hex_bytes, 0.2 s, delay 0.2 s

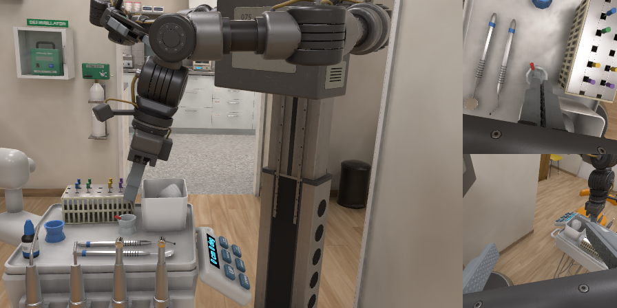R -242 4 1163, 67 35 -65, -56 -32 -76, 110. L -169 271 711, -27 96 -5, -18 0 98, 2. Camera 346, 1 26 97, 100 -4 0

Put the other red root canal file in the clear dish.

8008008008008008000007F07F9862800800800FF2
